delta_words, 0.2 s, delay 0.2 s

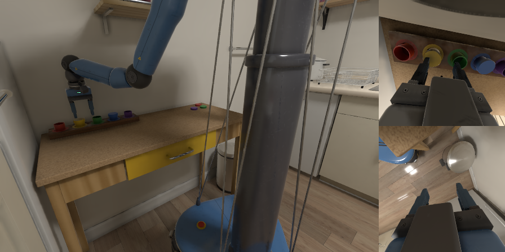R 405 258 1105, -3 99 9, -30 -10 95, 70. L -506 236 809, -4 100 6, 81 0 58, 60. Base. Camera 1078, -1 36 93, 100 2 0

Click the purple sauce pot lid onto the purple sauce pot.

R right 0 L right 72 up 5 away 47 tipaway 1
